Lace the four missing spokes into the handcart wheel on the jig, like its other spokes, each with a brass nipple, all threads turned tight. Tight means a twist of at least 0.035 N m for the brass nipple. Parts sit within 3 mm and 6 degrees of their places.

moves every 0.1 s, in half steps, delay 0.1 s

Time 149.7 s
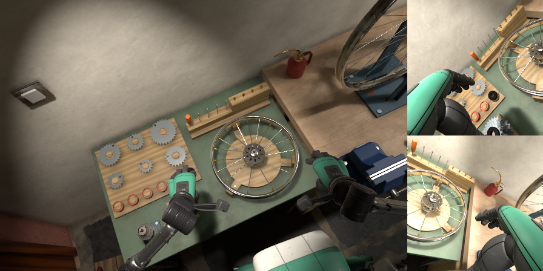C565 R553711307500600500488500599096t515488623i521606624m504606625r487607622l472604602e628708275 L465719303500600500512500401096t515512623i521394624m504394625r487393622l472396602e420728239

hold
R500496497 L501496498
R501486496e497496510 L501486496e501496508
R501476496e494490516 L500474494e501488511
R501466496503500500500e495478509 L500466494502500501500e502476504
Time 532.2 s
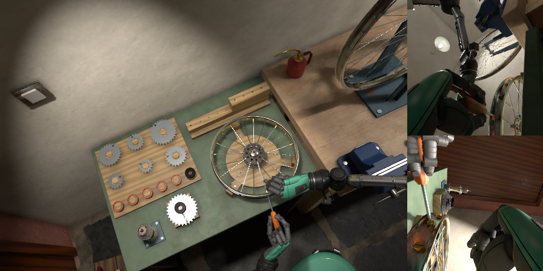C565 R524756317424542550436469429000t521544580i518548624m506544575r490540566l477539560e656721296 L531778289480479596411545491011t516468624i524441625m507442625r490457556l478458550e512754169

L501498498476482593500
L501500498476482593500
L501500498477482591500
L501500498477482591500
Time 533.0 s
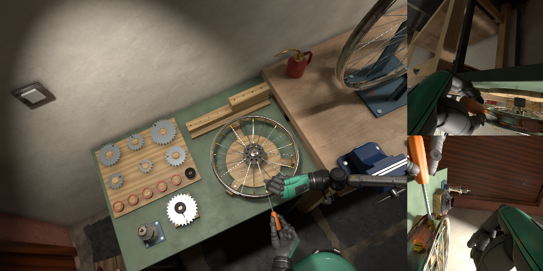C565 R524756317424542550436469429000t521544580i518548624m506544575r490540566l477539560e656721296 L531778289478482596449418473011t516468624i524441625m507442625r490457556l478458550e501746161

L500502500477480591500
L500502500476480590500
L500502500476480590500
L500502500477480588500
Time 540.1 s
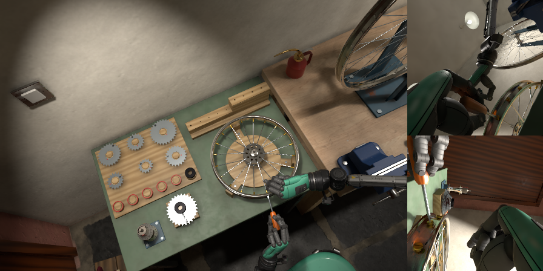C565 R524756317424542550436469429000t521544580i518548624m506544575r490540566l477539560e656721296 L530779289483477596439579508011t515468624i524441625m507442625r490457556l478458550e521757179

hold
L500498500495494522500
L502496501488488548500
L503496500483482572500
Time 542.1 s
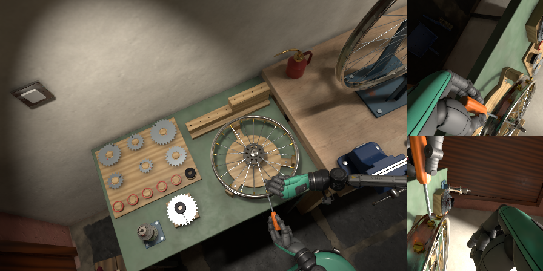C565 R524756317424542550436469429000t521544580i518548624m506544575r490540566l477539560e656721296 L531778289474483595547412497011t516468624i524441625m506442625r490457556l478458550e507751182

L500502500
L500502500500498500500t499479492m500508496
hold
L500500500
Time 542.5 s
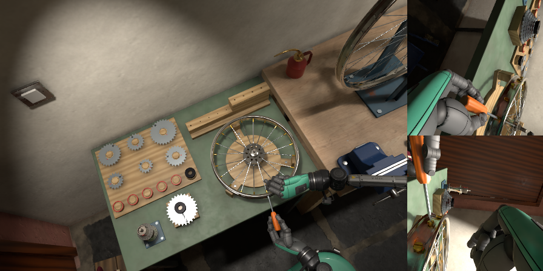C565 R524756317424542550436469429000t521544580i518548624m506544575r490540566l477539560e656721296 L531778289473483595563422504011t518468624i524441625m506443625r490457556l478458550e509752185

hold
L500500500499498504500t499483494i498511496m500507497
L500500500495494525500t498486495i498509497m500505497
L500500500488492545500
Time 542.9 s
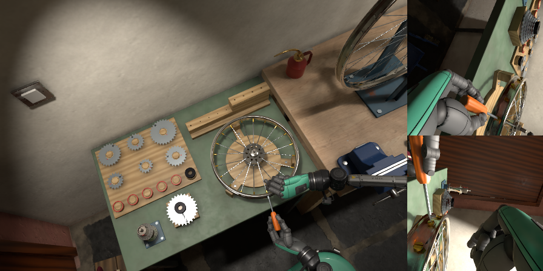C565 R524756317424542550436469429000t521544580i518548624m506544575r490540566l477539560e656721296 L531778289472483595563423505011t517468624i524440625m506443625r490457556l478458550e510752185

L500500500484490555500
L500500500486488554500m500505498
L500500500493492533500t497486496
Lt496485495i499510497
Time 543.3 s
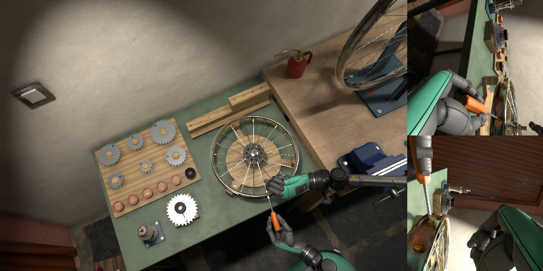C565 R524756317424542550436469429000t521544580i518548624m506544575r490540566l477539560e656721296 L531778289472482594586452516012t518468624i523440625m507443624r490457556l478458550e515753191

L500498500500500503500t495483494i498511496m499506497
Lt495481493i498512496
Lt495480493i498513496m500507497
Lm500507497
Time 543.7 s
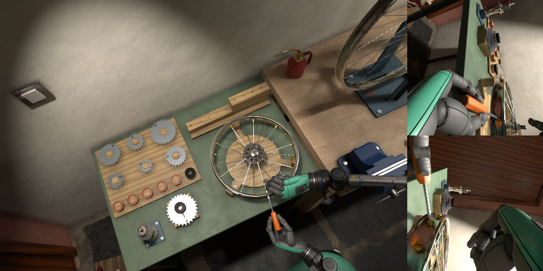C565 R524756317424542550436469429000t521544580i518548624m506544575r490540566l477539560e656721296 L531778289472481594588457517011t518468624i523440626m506443624r490457556l478458550e515753192

L500500500499498504500i498513495
L500500500494496519500
L500498500491494532500
L500498500495494525500
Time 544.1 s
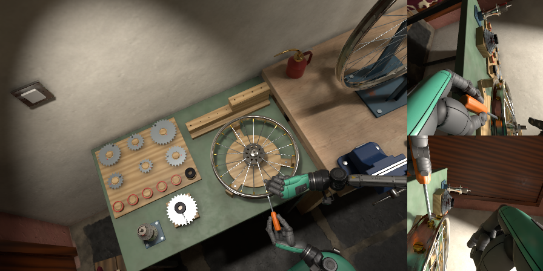C565 R524756317424542550436469429000t521544580i518548624m506544575r490540566l477539560e656721296 L531778289472481594591462519011t518467624i524440626m506443624r490457556l478458550e516753193

Lt493481492
L501500498500500503500
Lt491481492
hold
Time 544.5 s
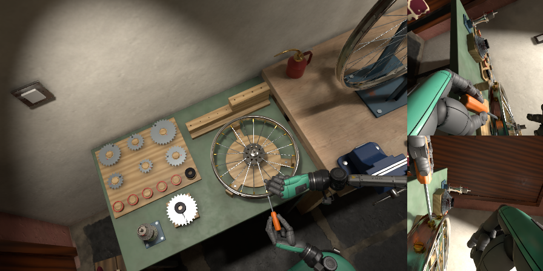C565 R524756317424542550436469429000t521544580i518548624m506544575r490540566l477539560e656721296 L531778289472480594594472522010t519467624i524440626m506444624r490457556l478458550e517753195

hold
hold
Lt490481492m500506497
L500498497
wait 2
L500500497507504474500
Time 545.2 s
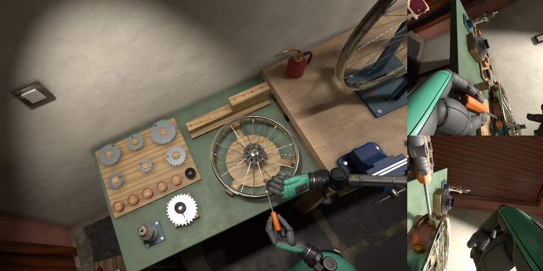C565 R524756317424542550436469429000t521544580i518548624m506544575r490540566l477539560e656721296 L531778289472480594594472522010t519467623i524440626m505444624r490457556l478458550e517753194

L500500497513510448500
L500498497515514439500
L500498497517514438500t492481493
L500498497515514436500
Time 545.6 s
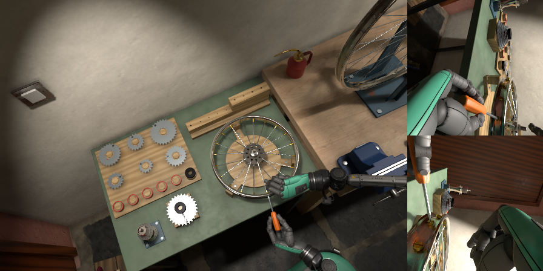C565 R524756317424542550436469429000t521544580i518548624m506544575r490540566l477539560e656721296 L531778289472482594578439511011t513467623i524441625m506442625r490457556l478458550e514753189

L500498497514512441500t497482494i498510496m500510496
L501500498510508464500
L501500498t504482494i498508497
hold
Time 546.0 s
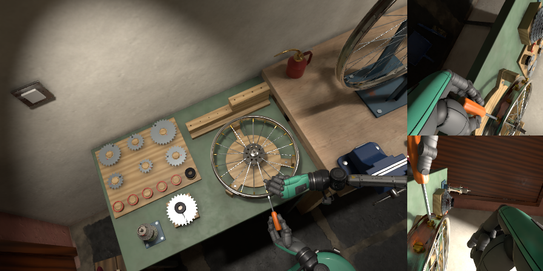C565 R524756317424542550436469429000t521544580i518548624m506544575r490540566l477539560e656721296 L531778289473483595553415500010t507467623i524444624m506441625r490457556l478458550e508751183

L500500497500500500500t506482494m500511495
Lt505485496i498507498m500509496
L500498500t505488496i499506498m500508496
Lt505487497
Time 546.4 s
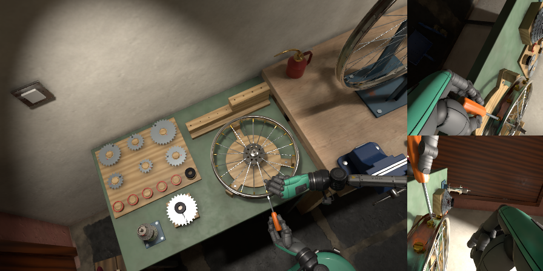C565 R524756317424542550436469429000t521544580i518548624m506544575r490540566l477539560e656721296 L531778289473483595553415500010t509467623i524443625m506441625r490457556l478458550e508751182

hold
Lt505487496m500507497
L499500502
hold
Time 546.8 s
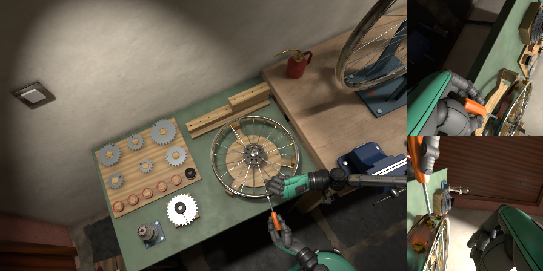C565 R524756317424542550436469429000t521544580i518548624m506544575r490540566l477539560e656721296 L531778289473483595553415500011t511468624i524442625m506441625r490457556l478458550e508751182

Lt505486496i498507497
hold
hold
L502498501503502487500
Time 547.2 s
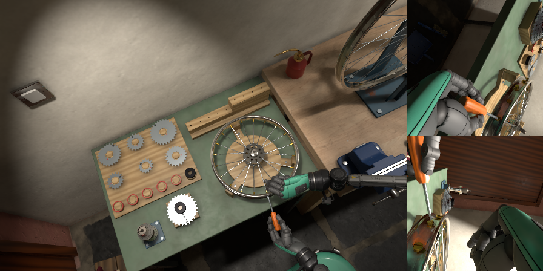C565 R524756317424542550436469429000t521544580i518548624m506544575r490540566l477539560e656721296 L531778289473483595553415500011t513468624i524441625m506441625r490457556l478458550e508751182

L502498501505504478500
L499498502503504484500t504485496i497510497
Lt504483495m499508497
Li497511496
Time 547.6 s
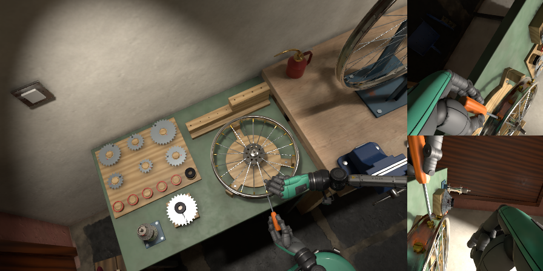C565 R524756317424542550436469429000t521544580i518548624m506544575r490540566l477539560e656721296 L531778289473484595543410497011t514468624i524441625m506441625r490457556l478458550e507751181

Lt504481494i498512495m500509496
Lt504481493i498513495
Lt504480493
L499500502501500498500
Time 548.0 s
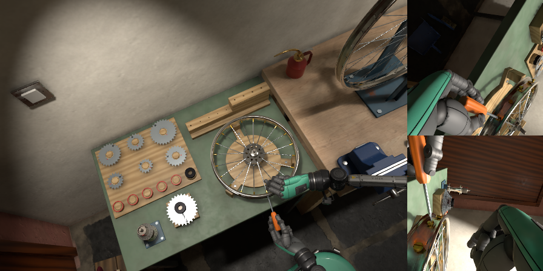C565 R524756317424542550436469429000t521544580i518548624m506544575r490540566l477539560e656721296 L531778289473484595543410497011t515468624i524441625m507442625r490457556l478458550e507751180

L499500502503502490500
L499500502504504483500
L500498500503504487500
hold
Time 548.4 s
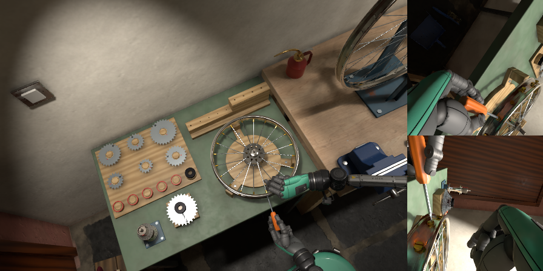C565 R524756317424542550436469429000t521544580i518548624m506544575r490540566l477539560e656721296 L531778289474484595536407494011t515468624i524441625m507442625r490457556l478458550e506750179

hold
hold
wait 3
L500502500
hold
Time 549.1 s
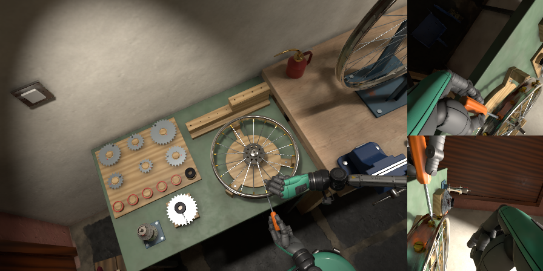C565 R524756317424542550436469429000t521544580i518548624m506544575r490540566l477539560e656721296 L531778289474484595535407494011t515468624i524441625m507442625r490457556l478458550e505750179

hold
hold
L500500497499498507500
L500500497496498517500
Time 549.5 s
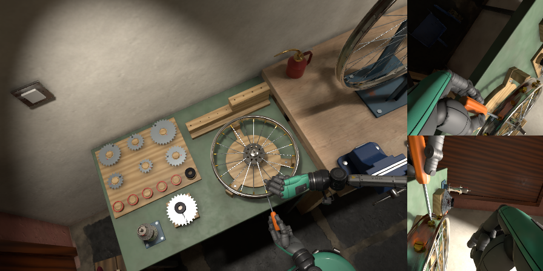C565 R524756317424542550436469429000t521544580i518548624m506544575r490540566l477539560e656721296 L531778289474484595536407494011t515468624i524441625m507442625r490457556l478458550e505750179

L500500497493496526500
L500498500492494530500
L502500501495494522500
L502500501498498509500t505480493i497513495
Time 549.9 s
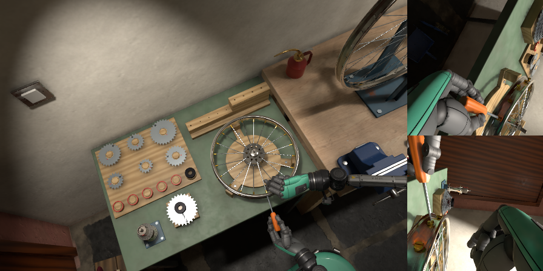C565 R524756317424542550436469429000t521544580i518548624m506544575r490540566l477539560e656721296 L531778289474483595553415500011t515468624i524441625m507442625r490457556l478458550e507751181

hold
L497498500501500496500
L499498502502500491500
L499498502503502490500
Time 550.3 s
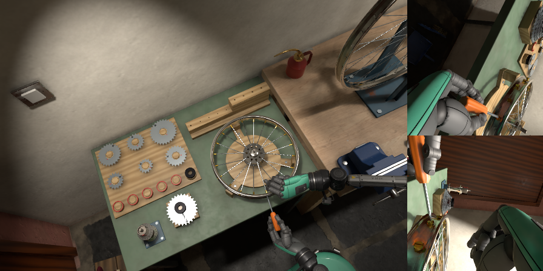C565 R524756317424542550436469429000t521544580i518548624m506544575r490540566l477539560e656721296 L531778289473483595553415500011t517468624i523441625m507443625r490457556l478458550e508751182

hold
L500498500500502497500t501480493m499507497
hold
hold
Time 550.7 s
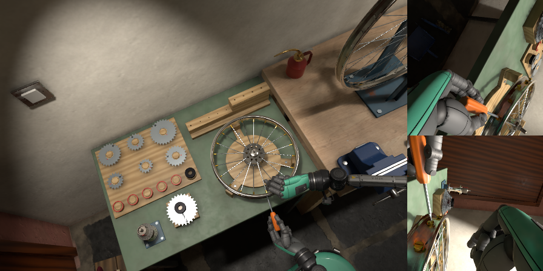C565 R524756317424542550436469429000t521544580i518548624m506544575r490540566l477539560e656721296 L531778289474484595549413499011t517468624i523441625m506443625r490457556l478458550e507751181

hold
L501500498499498507500
L501500496497496516500
L501500496496496517500t500480493
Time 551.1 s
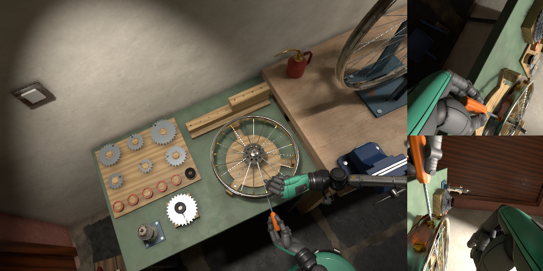C565 R524756317424542550436469429000t521544580i518548624m506544575r490540566l477539560e656721296 L531778289474483595551414499011t517468624i523441625m506443625r490457556l478458550e507751181

L503500497497496516500
L501500498497498510500
hold
hold
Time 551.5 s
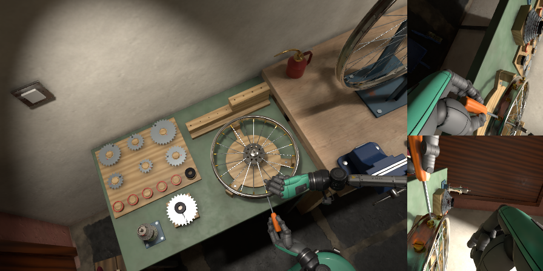C565 R524756317424542550436469429000t521544580i518548624m506544575r490540566l477539560e656721296 L531778288473483595560420503011t516468624i523441625m506443625r490457556l478458550e509752183

L500500503500500506500
L500502506501498511500
hold
L500500500500500503500
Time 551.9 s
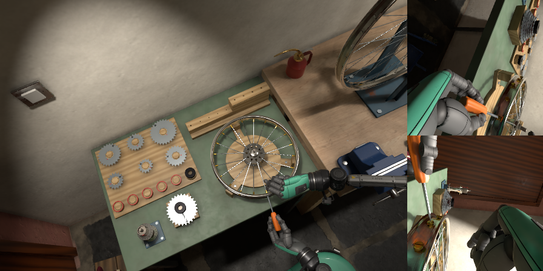C565 R524756317424542550436469429000t521544580i518548624m506544575r490540566l477539560e656721296 L531778289474482595563423503011t516468624i523441625m506443625r490457556l478458550e510752184

hold
hold
L500500500499500502500
hold
L500498500497500500500t500480493
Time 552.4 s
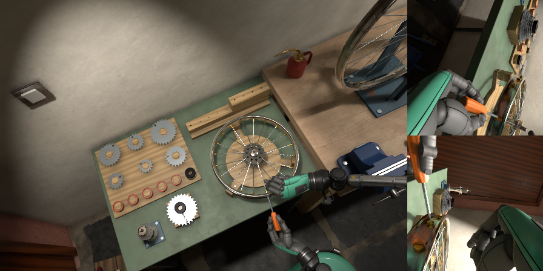C565 R524756317424542550436469429000t521544580i518548624m506544575r490540566l477539560e656721296 L531779289474482595565424503011t516468624i523441625m506443625r490457556l478458550e510752184

L499498502
hold
hold
hold
